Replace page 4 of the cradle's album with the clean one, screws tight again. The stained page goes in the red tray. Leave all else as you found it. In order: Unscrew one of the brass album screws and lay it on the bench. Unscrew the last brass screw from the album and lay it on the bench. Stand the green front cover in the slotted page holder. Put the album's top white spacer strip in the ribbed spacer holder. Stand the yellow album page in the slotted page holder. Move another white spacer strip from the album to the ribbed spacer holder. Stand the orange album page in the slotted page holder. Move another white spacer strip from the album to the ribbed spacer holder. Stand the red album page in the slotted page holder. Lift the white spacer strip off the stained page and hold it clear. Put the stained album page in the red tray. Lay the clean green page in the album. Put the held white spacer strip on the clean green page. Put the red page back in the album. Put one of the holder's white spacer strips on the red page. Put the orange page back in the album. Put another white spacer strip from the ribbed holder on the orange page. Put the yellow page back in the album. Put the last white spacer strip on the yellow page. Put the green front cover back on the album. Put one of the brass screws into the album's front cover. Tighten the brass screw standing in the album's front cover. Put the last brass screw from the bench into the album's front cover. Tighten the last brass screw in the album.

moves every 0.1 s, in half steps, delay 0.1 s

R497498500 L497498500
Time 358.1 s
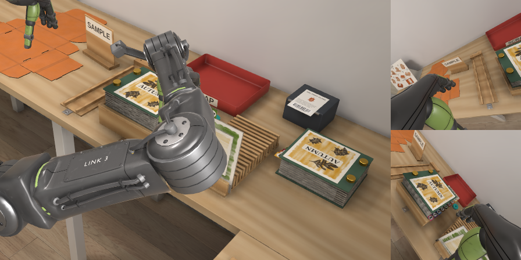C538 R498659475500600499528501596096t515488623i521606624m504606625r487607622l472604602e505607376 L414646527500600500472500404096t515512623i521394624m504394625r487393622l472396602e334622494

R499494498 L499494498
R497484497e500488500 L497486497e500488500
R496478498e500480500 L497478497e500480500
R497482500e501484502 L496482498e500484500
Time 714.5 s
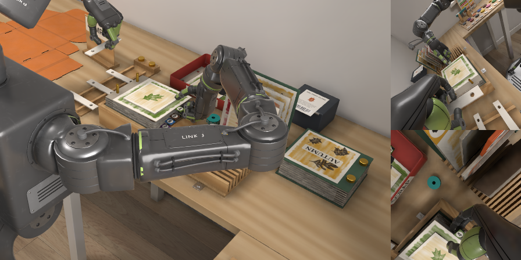C538 R504686516425546547539589475021t515529624i523565625m507565626r490540562l478539556e541639424 L449666551500600500419500559009t518470607i518438608m507455563r490457556l478458551e359625549

R511512491r500500502l500501503
R515504487r500500502
R518492485r500500502l501500501
R514468486r500500502
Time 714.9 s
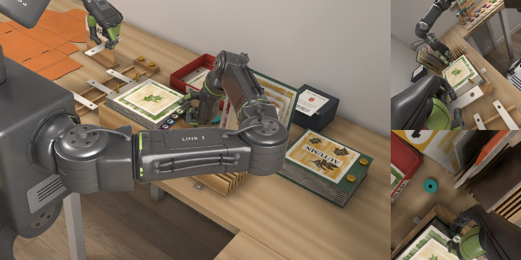C538 R507687514425547546540588475020t515530624i523565625m507565626r490540565l479540559e541640421 L449666551500600500419500559009t518470607i518438608m507455563r490457556l478458551e359625549

R508444491l501499500
R503422495l500499500
R500410497
R499406498e495460507
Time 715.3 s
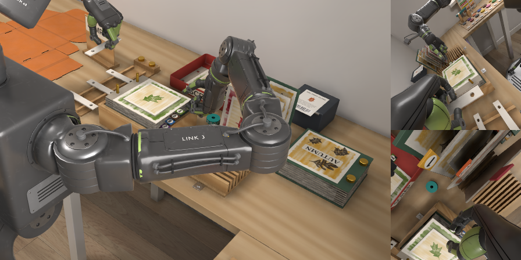C538 R508673513425547547540588475020t515530624i523564625m507565626r490540566l479539559e541635420 L449666551500600500419500559009t518470607i518438608m507455563r490457556l478458551e359625549

R500408500502496499500e492454509
R510420497504484489500e492462512
R522434492504472476500e490466516
R534446487506458464500 Lt499494496
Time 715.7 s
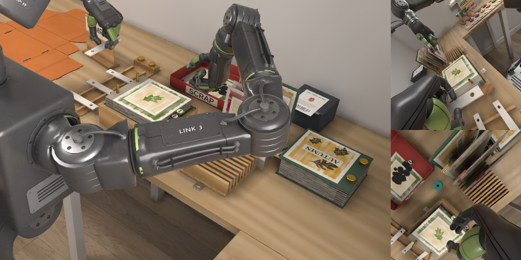C538 R511656512425553540550585481020t515530624i523564625m507565626r490540566l478539559e540626422 L449666551500600500419500559009t518470607i518438608m507455563r490457556l478458551e359625549

R541456487510448455500
R542462485510444453500
R544466484509444451500
R544474484509442451500
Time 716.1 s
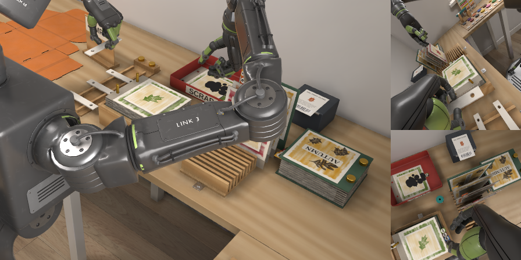C538 R521649508436575515577563512020t515530624i523564625m507565626r490540566l478539559e538620424 L449666551500600500419500559009t518470607i518437608m507455563r490457556l478458551e359625549

R545486486511444451500
R547496484511444451500e504496473
R548502483509444451500e506502466
R547504481509444451500e508508462
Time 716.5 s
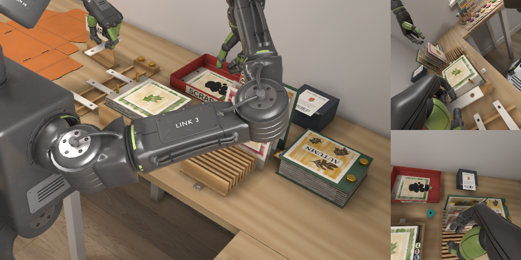C538 R532648505464593500581531550020t515530624i523564625m507565626r490540566l478539559e538619419 L449666551500600500419500559009t518470607i518437608m507455563r490457556l478458551e359625549

R546510483509444451500e508516457
R544514481508450457500e508520454
R539520481507460465500
R528524484505474478500
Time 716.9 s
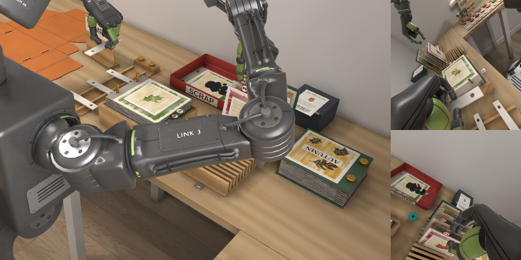C538 R544652501497600498561503579020t515530624i523564625m507565626r490540566l478539559e540623409 L449666551500600500419500559009t518470607i518437608m507455563r490457556l478458551e359625549

R518524487
R508514494
R499504498500500500500
hold
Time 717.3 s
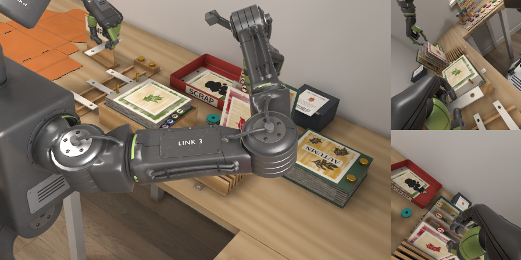C538 R546655500499600498559502581020t515530624i523564625m507565626r490540566l478539559e541626406 L449666551500600500419500559009t518470607i518437608m507455563r490457556l478458551e359625550

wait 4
R497496500
hold
hold
hold
R500510497 L506504492
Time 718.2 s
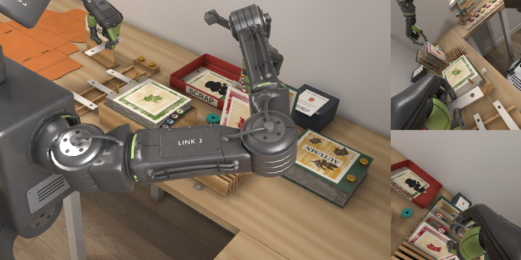C538 R546655500499600498559502581020t515530624i523564625m507565626r490540566l478539559e541626407 L449666551500600500419500559009t518470607i518437608m507455563r490457556l478458551e359625550

R500524497 L518510485497500500500
R500534497 L533520475494500502500
R502536496 L546528467493498504500
R501532494 L552532462494498502500
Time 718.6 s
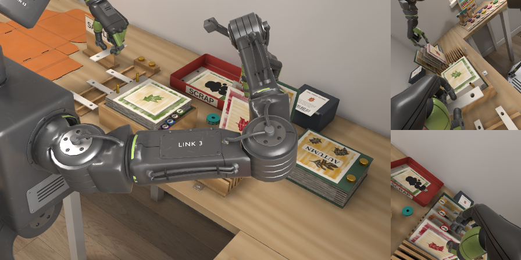C538 R546662500499600498559502581020t515530624i523564625m507565626r490540566l478539559e541629405 L455671546499600496419501559009t518470607i518437608m507455563r490457556l478458551e365626551

R496526493 L550532463493500501500e545504504
R491520492 L540528469494500499500e539506504
R490522488 L527524480497498500500
R491520489 L517522486
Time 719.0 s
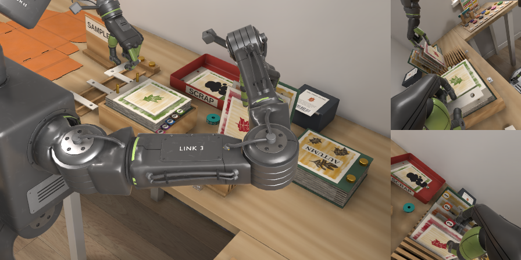C538 R545667498499600499559502581020t515530624i523564625m507564625r490540566l478539559e541631403 L464677540498600492419503558009t518470607i518437608m507455563r490457556l478458551e373628552

R491518489 L509520492500500500500
R491516489 L505516493
R492512491m499501500 L502510496
hold
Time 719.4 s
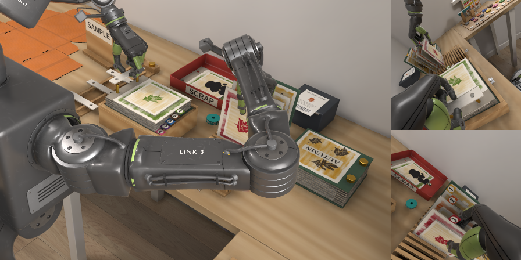C538 R544671496499600499559502581020t515530624i523564625m506565625r490540566l478539559e541632401 L466681539498600492419503558009t518470607i518437608m507455563r490457556l478458551e375629552

R496500498
Rm500499500
hold
hold
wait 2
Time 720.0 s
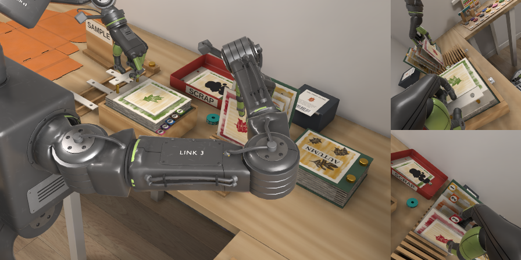C538 R543671496499600498559502581020t515530624i523564625m506564625r490540566l478539559e541632401 L466681539498600492419503558009t518470607i518437608m507455563r490457556l478458551e375629552

L497498500t501494497
hold
L497498500
Rm500501500
hold
